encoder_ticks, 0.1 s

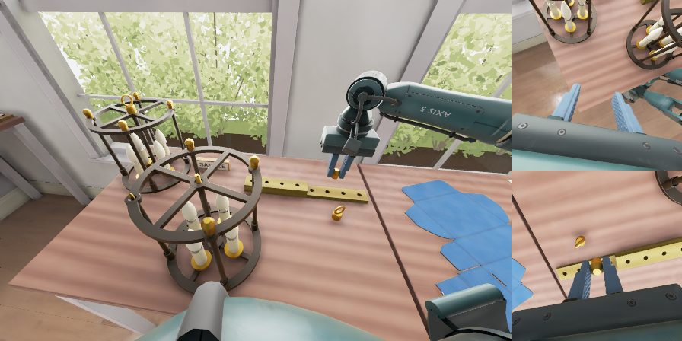R joints 97 64 -92 108 -85 93 -114, 432 -302 187, 0 0 -100, 37 93 0, 20. L joints 124 75 -97 83 -66 98 -42, 452 432 354, 25 -35 -90, -82 -57 0, 51. Torso joints 381. Base. Camera 112 -17 517, 74 -16 -66, -21 -98 0
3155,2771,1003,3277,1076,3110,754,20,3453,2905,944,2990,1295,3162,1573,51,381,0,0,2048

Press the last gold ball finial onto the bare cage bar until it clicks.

3192,2707,1027,3290,1120,3149,833,10,3453,2906,944,2990,1295,3162,1573,51,381,0,0,2048
